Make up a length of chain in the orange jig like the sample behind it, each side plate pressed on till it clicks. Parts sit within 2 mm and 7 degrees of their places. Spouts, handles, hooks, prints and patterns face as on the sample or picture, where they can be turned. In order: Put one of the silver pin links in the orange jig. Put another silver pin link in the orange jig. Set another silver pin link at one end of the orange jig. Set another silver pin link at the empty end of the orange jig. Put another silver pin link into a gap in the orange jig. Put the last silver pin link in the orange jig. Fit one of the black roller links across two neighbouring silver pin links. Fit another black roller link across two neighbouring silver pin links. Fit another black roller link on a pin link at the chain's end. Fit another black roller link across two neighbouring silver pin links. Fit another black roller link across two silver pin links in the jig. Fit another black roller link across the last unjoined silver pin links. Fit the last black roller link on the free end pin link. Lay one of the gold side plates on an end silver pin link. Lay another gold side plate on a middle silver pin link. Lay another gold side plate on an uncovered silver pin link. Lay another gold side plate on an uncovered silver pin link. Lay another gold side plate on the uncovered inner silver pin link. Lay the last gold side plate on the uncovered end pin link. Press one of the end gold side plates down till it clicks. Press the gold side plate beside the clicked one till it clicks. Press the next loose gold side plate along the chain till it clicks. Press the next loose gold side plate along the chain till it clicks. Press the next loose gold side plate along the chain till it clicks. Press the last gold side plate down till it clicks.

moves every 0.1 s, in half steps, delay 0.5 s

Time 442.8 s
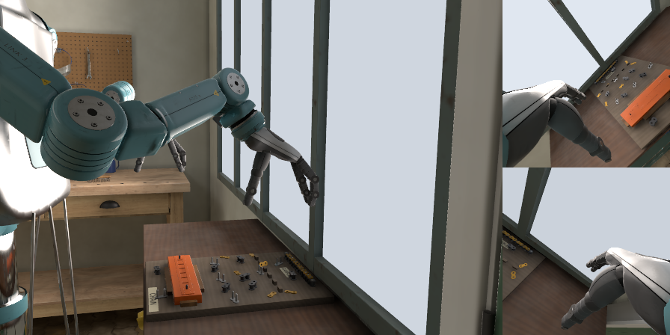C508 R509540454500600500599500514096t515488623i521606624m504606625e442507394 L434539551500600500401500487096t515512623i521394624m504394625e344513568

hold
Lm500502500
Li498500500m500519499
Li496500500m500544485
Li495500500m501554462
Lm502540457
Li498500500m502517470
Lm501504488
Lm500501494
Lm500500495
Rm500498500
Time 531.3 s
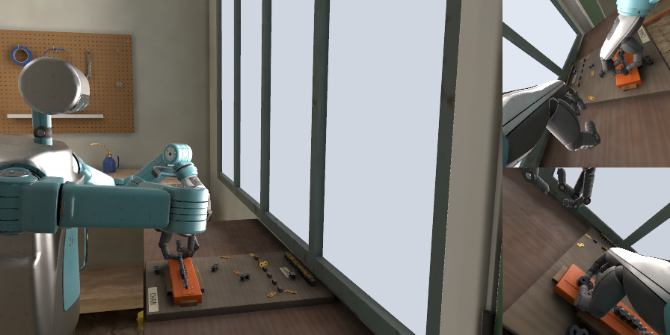C508 R450599536501600508597497523006t518530607i519558608m507545564e464547464 L457583575500600500425500566015t517475606i517432608m506457574e385572618

hold
hold
hold
R500492500
R502480500
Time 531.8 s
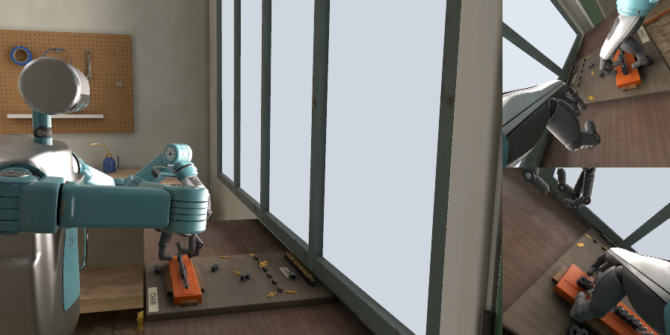C508 R450599536501600508597497523025t516519607i517574608m507544572e464547464 L457583575500600500425500566015t517475606i517432608m506457574e385572618

R511468498499496498500
R526460494499490498500
R546466490497476497500
R565482485493460496500
R580494482491448496500e520476416
R591500481491444494500e515480411
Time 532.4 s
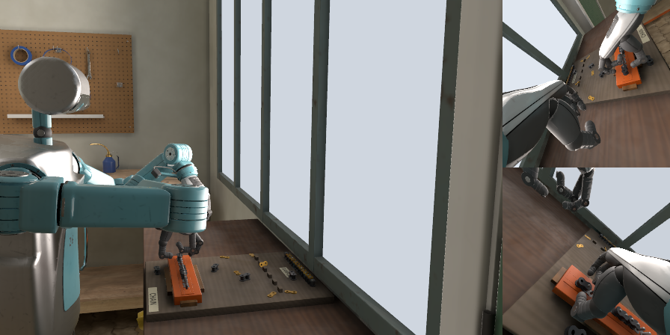C508 R451595536502600508597496524024t516520607i517574608m506543574e464545463 L457583575500600500425500566015t517475606i517432608m506457574e385572618

R595500480493442494500e509486418
R596500478491442494500
R598500478492442492500
R598500478494442490500
R594500477496442491500
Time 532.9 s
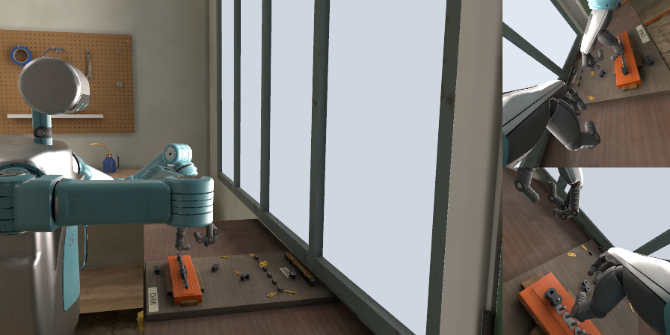C508 R469591532504600503581495558024t516520607i517574608m506543574e469539445 L457583575500600500425500566015t517475606i517432608m506457574e385572618

R594500477498444489500
R594498477498444489500
R592500477497444489500
R585502479499444487500
R572506482499444487500
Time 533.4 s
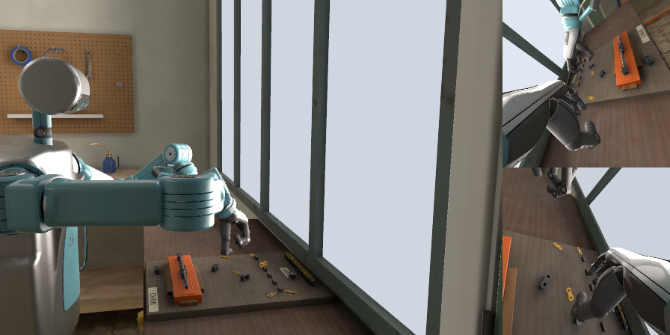C508 R492591526509600499545496589024t516520607i517574608m506543574e469538432 L457583575500600500425500566015t517475606i517432608m506457574e385572618

R555516486498456489500
R539530491499476494500
R529536492
R515534496
R504526499
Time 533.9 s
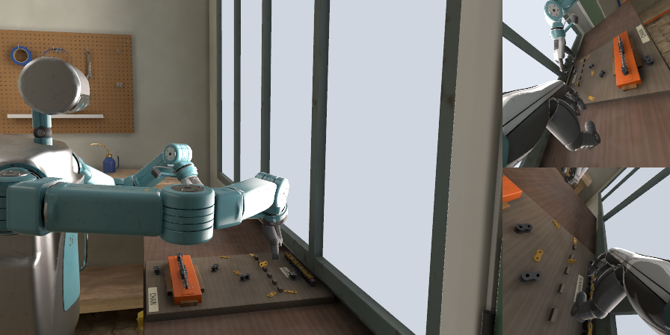C508 R517591521517598505496495600024t516520607i517574608m506543574e469545440 L457583575500600500425500566015t517475606i517432608m506457574e385572618

hold
hold
hold
R500506500
R500512500
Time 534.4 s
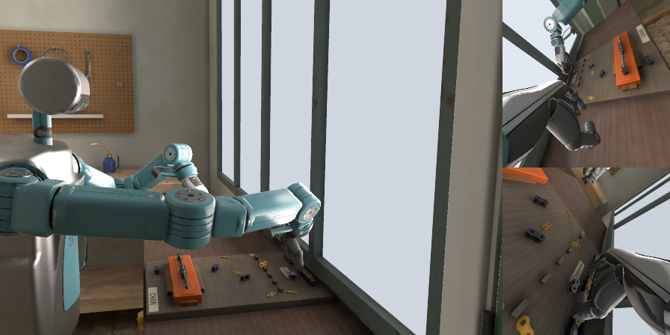C508 R524598519519598508480496598024t516520607i517574608m506543574e467549449 L457583575500600500425500566015t517475606i517432608m506457574e385572618

R500518500
R500522500
R500520500
R500516500
hold
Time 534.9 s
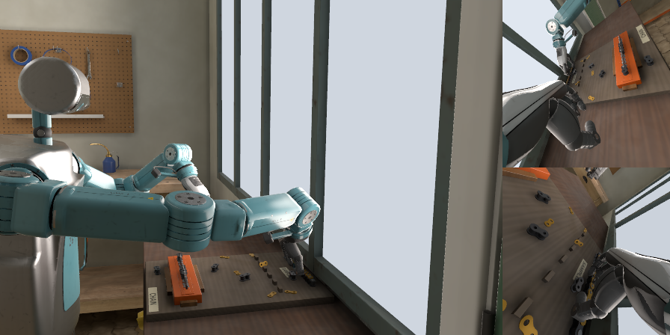C508 R524601519520598508480496598024t516520607i517574608m506543574e467550449 L457583575500600500425500566015t517475606i517432608m506457574e385572618

hold
R500500500
hold
R500500500t500502500i500497500
Rt501504500i501495500
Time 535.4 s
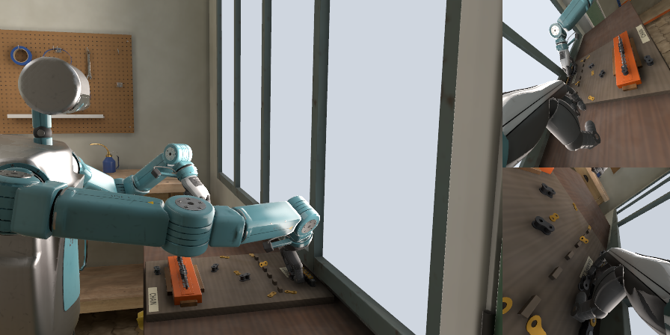C508 R524605519520598508480496598024t516520607i517574608m506543574e467552450 L457583575500600500425500566015t517475606i517432608m506457574e385572618

Ri501495500
Rt501504500i501495500
Ri500495500
Rt500503500i500495500
Rt500499499i500499499
Rt499500499i500499499m500500497
Rt500502499i500497499
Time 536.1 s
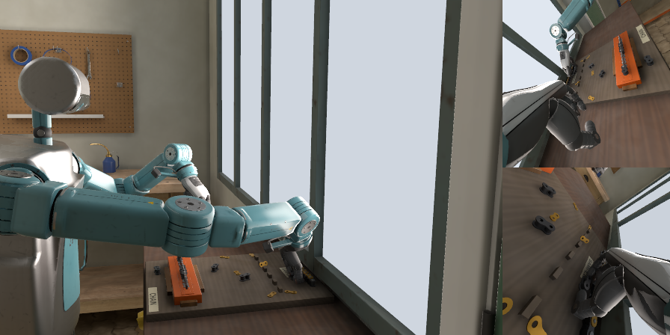C508 R524605519520598508480496598017t517524607i518569608m506543574e467552450 L457583575500600500425500566015t517475606i517432608m506457574e385572618

Rt500503499m500500497
Rm500500497
Rm500500497
Rt500501500
R500498500
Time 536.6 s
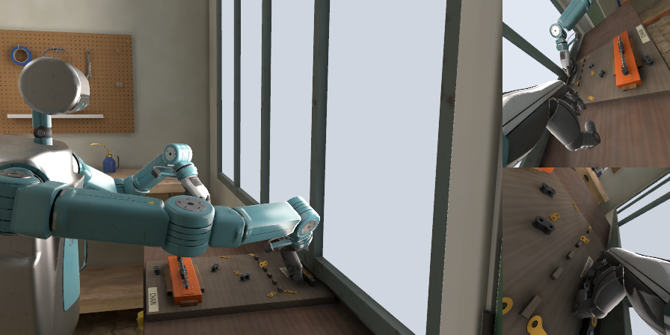C508 R524605519520598508480496598015t517524606i517566608m507543571e467552450 L457583575500600500425500566015t517475606i517432608m506457574e385572618

R500488500
R498474500
R489458493500504500500e511476464
R478452489500510500500
R464466477500520500500
R449486471500530500500
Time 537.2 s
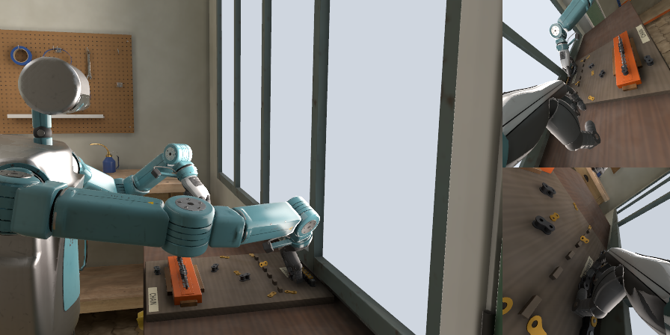C508 R524604519520598508480496598015t517525607i517566608m507543568e467551450 L457583575500600500425500566015t517475606i517432608m506457574e385572618

R438496467500536502500
R428498464500540502500
R424502463501542502500
R437508470502534500500i501497499e488478446
R458516480502524500500e492492471
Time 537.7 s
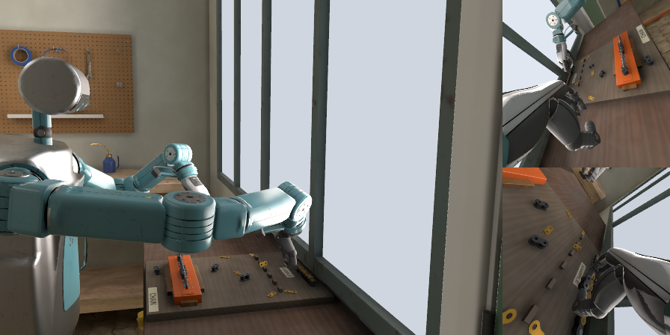C508 R519595515521598505491497600015t517525607i517566608m507543568e469546432 L457583575500600500425500566015t517475606i517432608m506457574e385572618

R476526490501514502500m500501499e497506489
R487532495
R494534499500500502500
R498530500
R500520500
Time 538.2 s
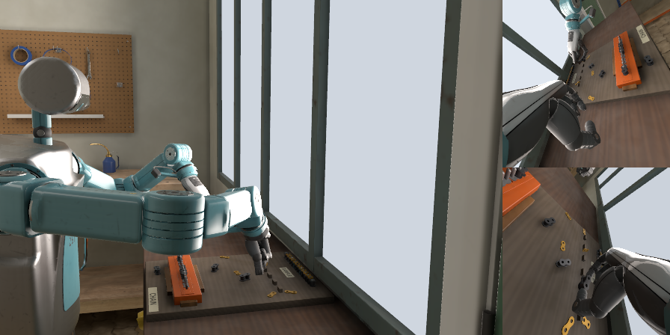C508 R502596506522597498524496597015t517525607i517566608m507543568e466540415 L457583575500600500425500566015t517475606i517432608m506457574e385572618

R500512500
hold
R500502500
hold
hold
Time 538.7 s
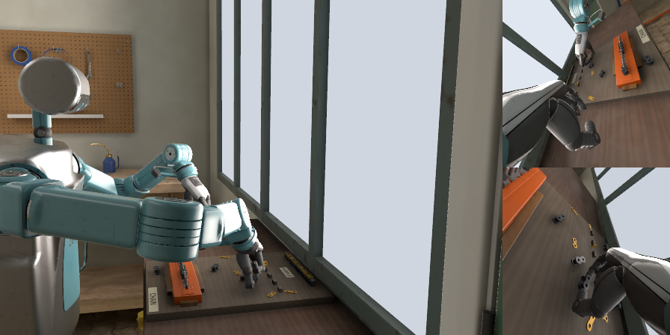C508 R500604505521598497528496596015t517525607i518566608m507544567e466544414 L457583575500600500425500566015t517475606i517432608m506457574e385572618

Rm500500501
Ri500499500
Rt500499500i500501500m500500499
Rm500500499
Rt500498500i500502500
Rt500497500i500502500
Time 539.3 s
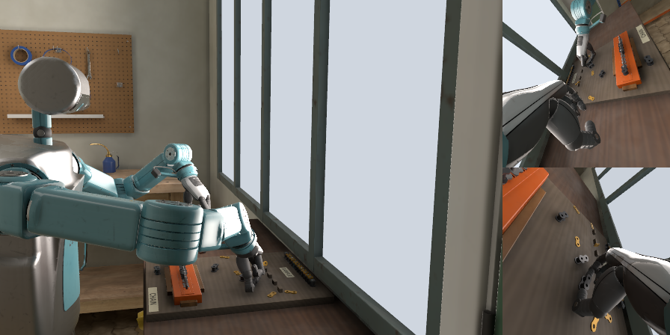C508 R500605505521598498528496596015t517525607i518567608m507544568e466545414 L457583575500600500425500566015t517475606i517432608m506457574e385572618

Rt499495501i499505500
Rt499495500
Rt499495500i499504500
Ri500501500
hold
Rt501502500m500499507
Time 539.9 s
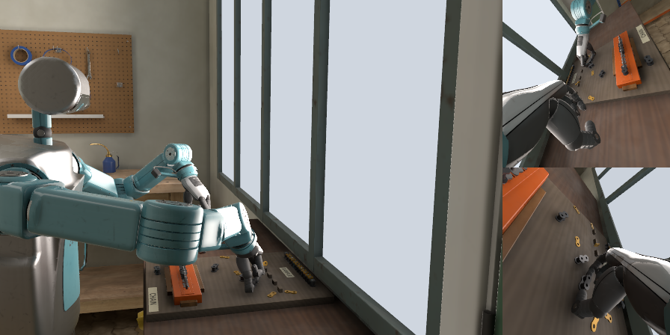C508 R500605505521598498528496596021t516521606i517571608m507544567e466545414 L457583575500600500425500566015t517475606i517432608m506457574e385572618

Ri500498499m500499506
R500490500m500500502
R500478500i499501500m500500502
R502462500500506500500t500501500
R500452500502512500500
R498460501503528503500
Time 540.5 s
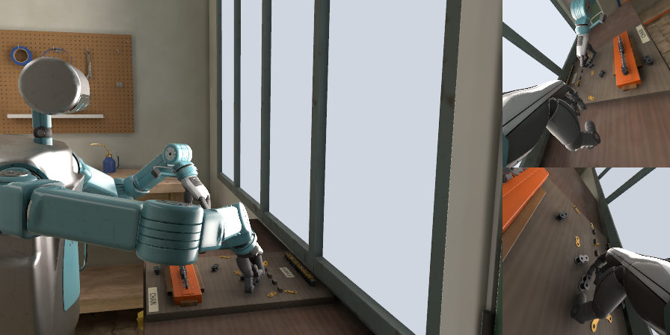C508 R500605505521598497528497596023t516519606i517572607m507543572e466545414 L457583575500600500425500566015t517475606i517432608m506457574e385572618

R500478500503546505500
R500494500504556507500e506498520
R500498502504558507500
R500498500505558505500
R498500500505558505500
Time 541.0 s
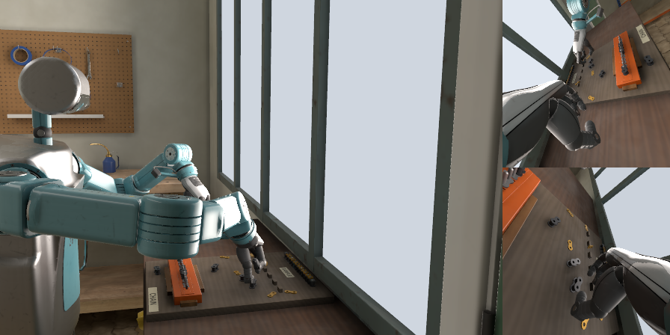C508 R500596505520598497538496592023t516521606i516573607m507543574e466541414 L457583575500600500425500566015t517475606i517432608m506457574e385572618

R498500500507558506500
R500500500507558504500e508502537
R500500500508558502500
R499500498506558501500
R499500498508558502500
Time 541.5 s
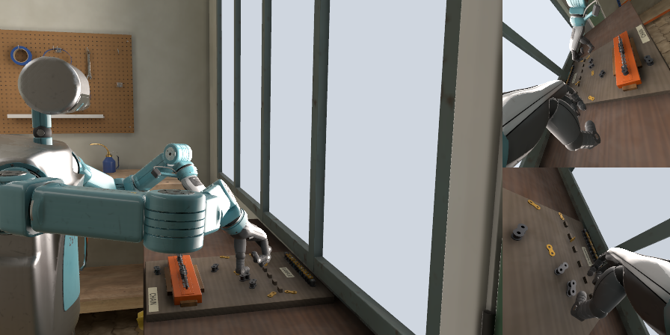C508 R499595505512599493576496565022t516521606i516573607m507543574e467542420 L457583575500600500425500566015t517475606i517432608m506457574e385572618

R499502498508558500500
R498506500506556499500e500510541
R498508500506552499500
R498516500504536501500
R500524500
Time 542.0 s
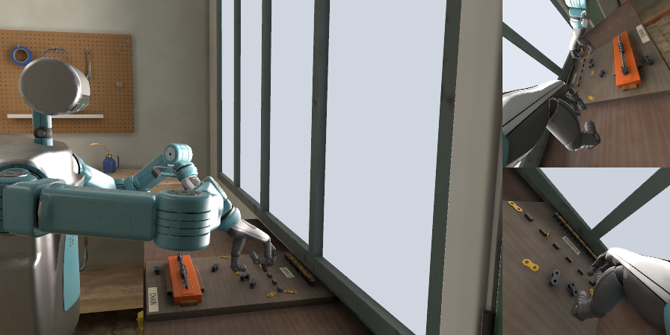C508 R499595504505600496599496511022t516521606i516573607m507543574e469544430 L457583575500600500425500566015t517475606i517432608m506457574e385572618

R500518500
R500508500500500500500
hold
R500500500
Rt500502500i500498500
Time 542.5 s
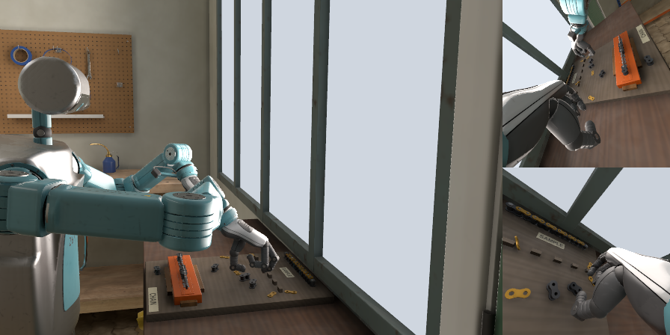C508 R498597504503600499596497474022t516521606i516573607m507543574e469548438 L457583575500600500425500566015t517475606i517432608m506457574e385572618

R500504500500498500500t501505500i501495500
R500510500500496500500
R500518500500494500500i500495500
R500522500t500502500i500495500
R500522500i501495500
R500518500t500502500i501495500
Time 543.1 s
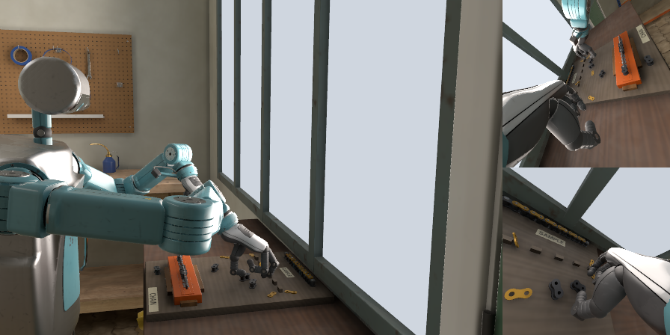C508 R498600504503600499597497474018t517524606i517570607m507543574e468548438 L457583575500600500425500566015t517475606i517432608m506457574e385572618

Rt500503500i500495500
Rt500504500i500495500
R500500500t500504500i500495500
Rt501504500i501495500
Rt501504500i501495500
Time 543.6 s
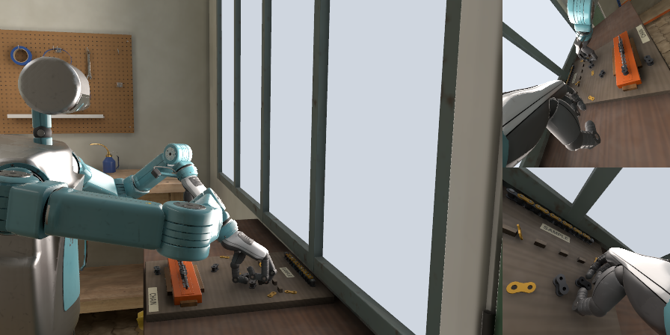C508 R498605504503600499597497476010t517527606i518562608m507543574e468551437 L457583575500600500425500566015t517475606i517432608m506457574e385572618

Rt500504500i500495500
Rt500499499i500499499
Rt500502498i500498498m500500499
Rt500503497i501496497m500500497
Ri501497498
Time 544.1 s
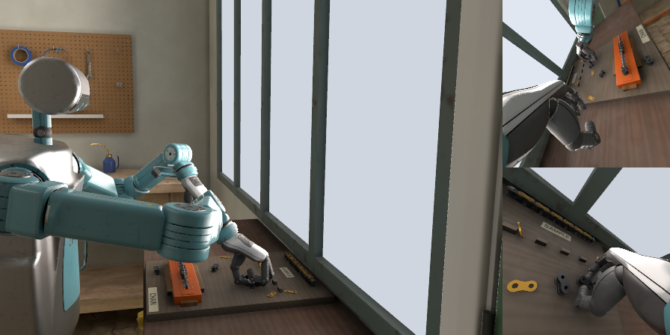C508 R498605504503600499597497476002t518532607i519556608m507543574e468551438 L457583575500600500425500566015t517475606i517432608m506457574e385572618

Rt500504499i501495498m500500497
Rt500503499m500500497
Rm500500497
R498492501m500500497
R493482504500498500500e503484503
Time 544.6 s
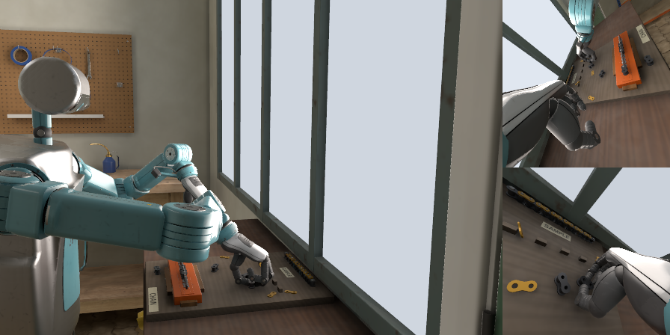C508 R498605504503600499597497476001t518533606i519556608m507543571e468551437 L457583575500600500425500566015t517475606i517432608m506457574e385572618

R474476514500492500500i501495497m500500497
R451476525500486498500
R429476537502480499500m500500497
R418478542502476500500m500501498
R413480545502474500500t500501499i500497498e498492533
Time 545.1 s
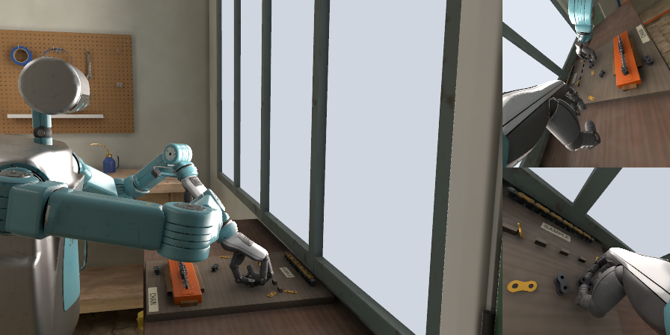C508 R497602505503600499597497478001t518534607i519556608m507543567e468550438 L457583575500600500425500566015t517475606i517432608m506457574e385572618

R411482546502474499500m500501502e496490540
R409482546502474499500m500500503e497472547
R411482544502476500500e494468550
R420484542502476500500e493474548
R429486537502476500500e492468543
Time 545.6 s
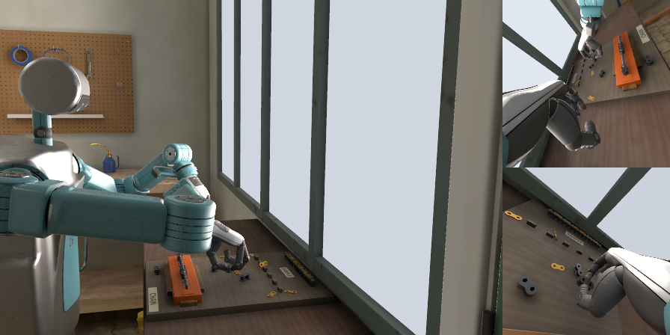C508 R479597514504600501600496495001t518534607i519556608m507544564e468548443 L457583575500600500425500566015t517475606i517432608m506457574e385572618

R446496526500482500500m500500502e492474535
R465504518e491492527
R481508510500498502500e494504517
R493508502e499504504
R500506500
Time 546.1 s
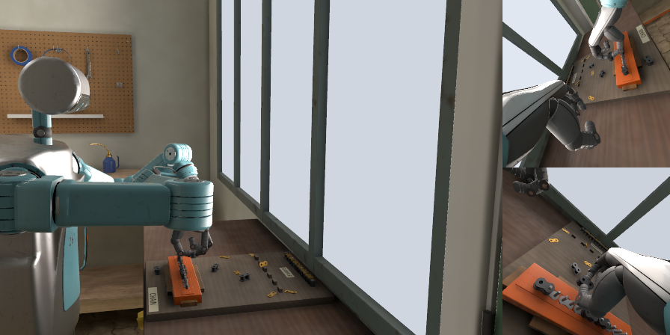C508 R457593525505600504598494518001t518534607i519556608m507544566e467541456 L457583575500600500425500566015t517475606i517432608m506457574e385572618

hold
hold
hold
R502498500504498501500
R500498500512496503500
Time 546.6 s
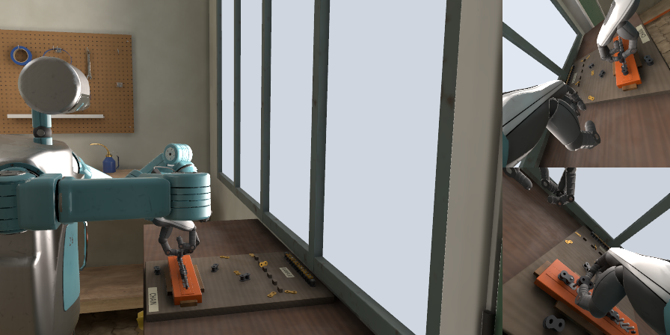C508 R452594528504600504597495522001t518534607i519556608m507544568e465540460 L457583575500600500425500566015t517475606i517432608m506457574e385572618

R500500500515494506500
R500504498
R500506500
R498506500
R500508500
R500510500
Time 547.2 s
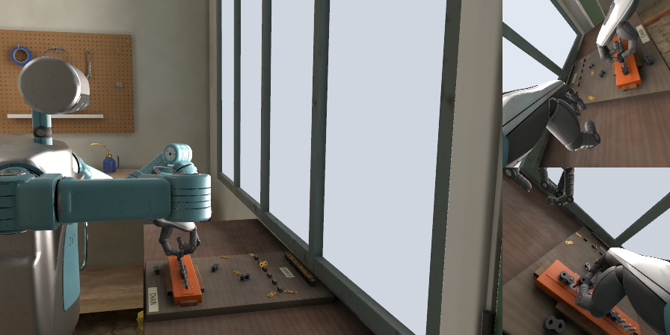C508 R452594528502599511597496524001t518534607i519556608m507544568e467541456 L457583575500600500425500566015t517475606i517432608m506457574e385572618

R500510500
R500510500
R500510500
R500512500
R500512500
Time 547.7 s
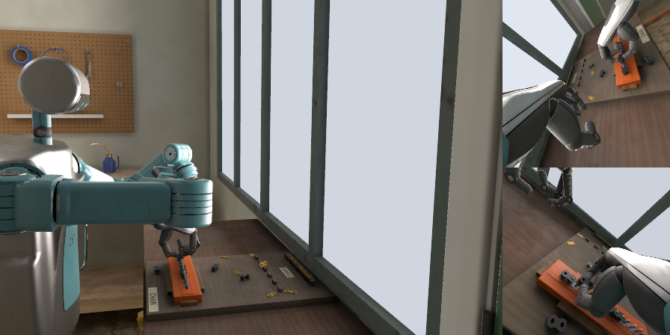C508 R452596528501599512597496524001t518534607i519556608m507544568e467543455 L457583575500600500425500566015t517475606i517432608m506457574e385572618

hold
hold
hold
Rt500500499i501498499 Lt499505500i499495500
R500500500t500500499i500499500 Lt499506500i499494500
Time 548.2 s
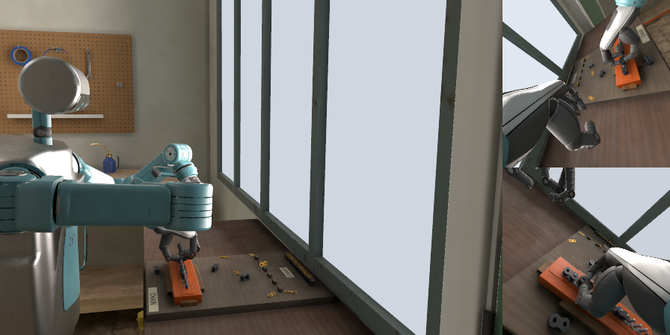C508 R452599528501599512597496524001t518534607i519556608m507544568e467544455 L457583575500600500425500566015t517475606i517432608m506457574e385572618

Rt500499500i500501500
Rt500498500i499502500
Rt500497500i500503499 Li500499500
Rt500497500i500503500
Rt500495501i499508500m500500502
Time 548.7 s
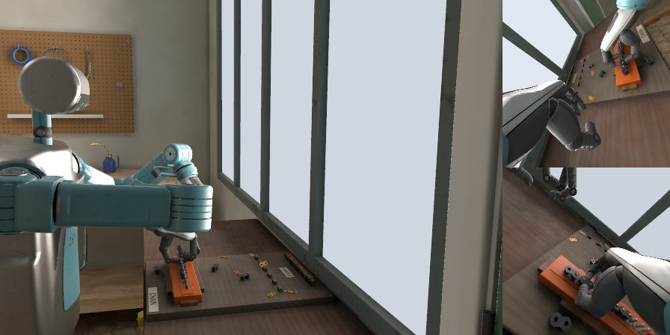C508 R452599528501599512597496524002t518533606i519556608m507544568e467544455 L457583575500600500425500566022t516479606i517427608m506457574e385572618

Rt500497500m500499504
Rt500499500m500499504
Rm500500503
Rm499500502
hold
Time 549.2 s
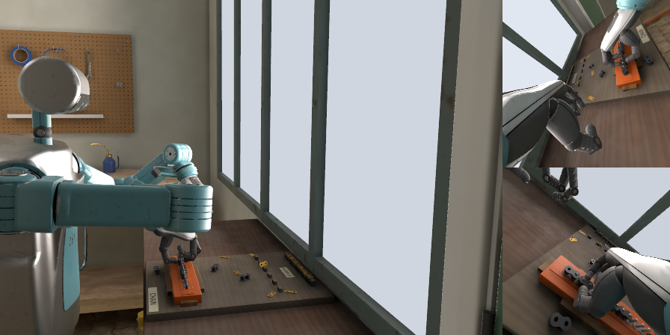C508 R452599528501599512597496524009t518529606i518561608m507544569e467545455 L457583575500600500425500566024t516480606i516426608m506457574e385572618

R500494500m500500501 L497502495500502500500
R500484500 L493504486500506500500
R504472493500498500500 L487510468498510500500
R509460480500496500500 L480516448498518500500
R520460460498488500500e514466442 L472520427498526500500
R531472438496476499500e515468405 L465524413498530500500
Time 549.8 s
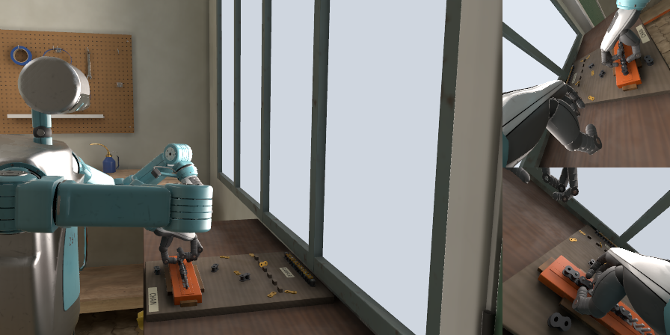C508 R452599528501599512597496524012t518528607i517566608m506543574e467544455 L457583575500600500425500567024t516480606i516426608m506457574e385572618

R539484423496466499500e508476372 L463528407498532500500
R541488413496464501500e496484355 L463528405498532500500
R545492408496464501500e478488351 L463528407498532500500
R547492408494464499500e465490356 L463528407498532500500
R545492408494464499500e451490363 L465526413498532500500
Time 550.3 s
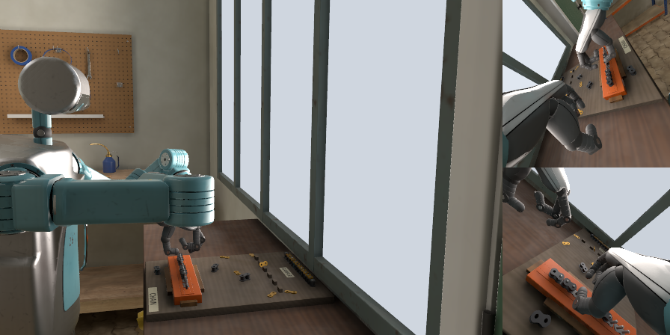C508 R457590518500599511593496537012t518528607i517566608m506543574e469538443 L450588557501600499441501581024t516480606i516426608m506457574e387577615

R545492406494464499500e440492374 L468522427498530500500
R547490406496464499500e432492389 L476520445498522500500
R545490408496464499500 L486520464
R545492408497464497500 L494516482
R545492408495462497500 L498508493
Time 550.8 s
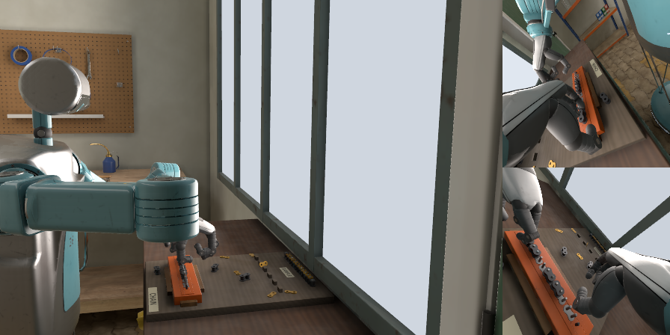C508 R469587494498600506575498566012t518528607i517566608m506543574e462535405 L440596533501600497468503595024t516480606i516426608m506457574e395585605

R543492416495464497500
R535496432495468497500
R524502450497476497500
R514508466498486500500
R509510480
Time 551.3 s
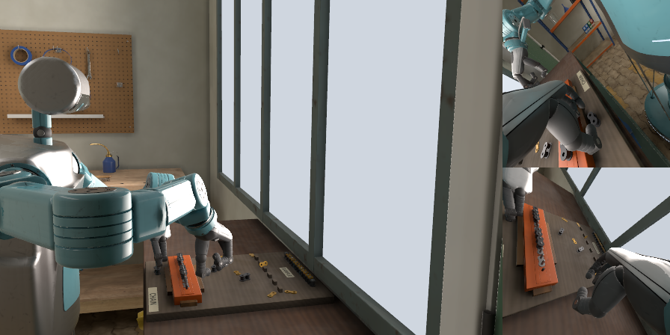C508 R480585471498600502553499585012t518528607i517566608m506543574e445534381 L437599526501600497474504597024t516480606i516426608m506457574e397589600

hold
hold
hold
L500506500
L500514500
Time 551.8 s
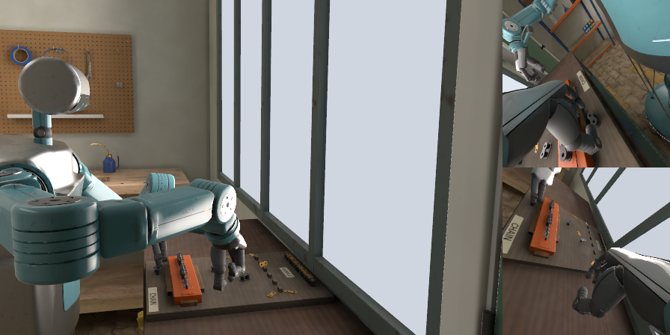C508 R486586458500600501537500593012t518528606i517566608m506543574e439536376 L437599526501600496474504597024t516480606i516426608m506457574e397589600

L498520500
L498524500
L500522500
L500516500
hold
L500502500
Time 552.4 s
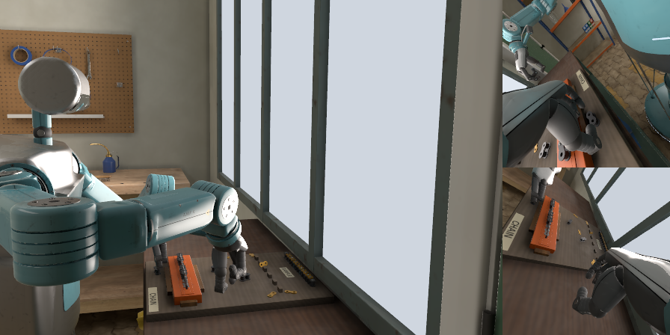C508 R486586458500600500537500593012t518528606i517566608m506543574e439536376 L437601526501600496474504597024t516480606i516426608m506457574e395589600

hold
hold
Lt501496501i501505500
hold
Lt501496500i501505500
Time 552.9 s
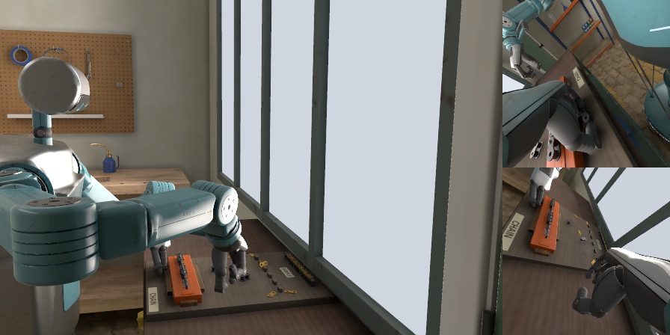C508 R486586458500600500537500593012t518528606i517566608m506543574e439536376 L437605526501600496474504597024t516480606i516426608m506457574e393590601

Li500505500
Lt500497500i500505500
Lt500497500i500505500
Lt500496500i500501500
Lt500499500i500501499m500500499
Li500502499m500500497
